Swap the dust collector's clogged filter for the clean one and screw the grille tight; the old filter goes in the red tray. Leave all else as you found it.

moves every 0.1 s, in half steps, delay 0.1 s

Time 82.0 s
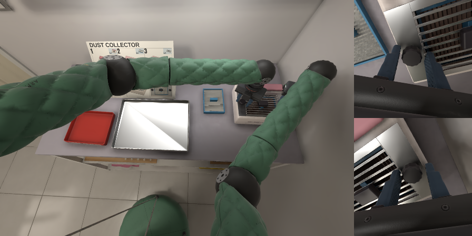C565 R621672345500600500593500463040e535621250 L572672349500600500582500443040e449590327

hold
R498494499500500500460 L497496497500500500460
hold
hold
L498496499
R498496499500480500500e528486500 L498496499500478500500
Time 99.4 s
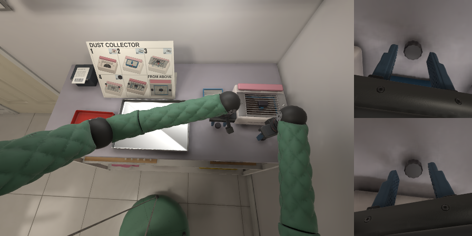C565 R596684310500600500404500472048e570637186 L544686328500600500400500508048e420632299

R498418512498518499500 L495436525
R496424530500518500520 L495426535
R498438556500520500500 L495422540
R499454580500522500500 L496428536
R498470597500522500500 L497446526
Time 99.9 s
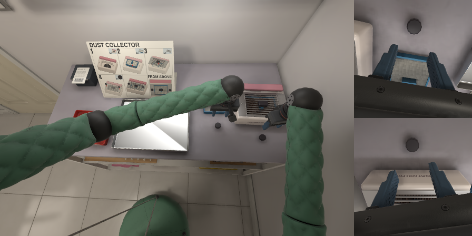C565 R596665320500600500401500490068e569634200 L543668336501600500400501508048e421627306

R498482600500520500500 L496466515
R499484592501518498500
R497486576501516498500
R497490554501510498500 L498496496
R499492530501506498500
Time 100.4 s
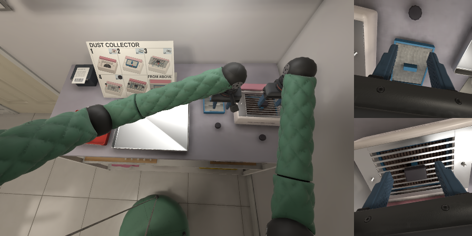C565 R596661344500600500400500507068e565626223 L543663339500600500400500508048e421625307

R500494510
hold
hold
hold
hold
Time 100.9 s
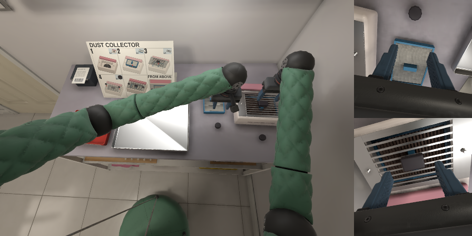C565 R596661346500600500400500508068e565625224 L543663339500600500400500508048e421625307

hold
R497498500
hold
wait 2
R497514500
R497530500
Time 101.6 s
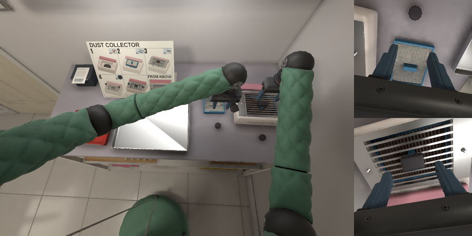C565 R597663347500600500400500508068e565625224 L543663339500600500400500508048e421625307

R498536499
R498532499
R497528500
R496524499
R497512497
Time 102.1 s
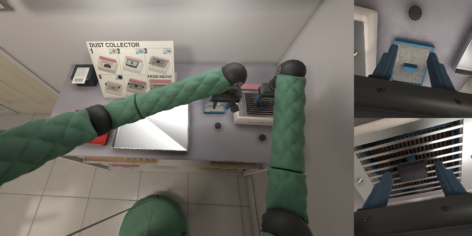C565 R596672347500600500400500508068e563627224 L543663339500600500400500508048e421625307

R498502499
hold
R497496500500500500460
R497496497500500500460
R497496497500500500460
R498496499
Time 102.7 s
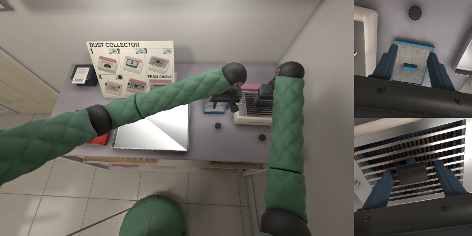C565 R597673347500600500400500508047e563627224 L543663339500600500400500508048e421625307

R497496500500500500460
R497496500500500500490
R497496497500500500490
R497496497500500500490
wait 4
R497476500
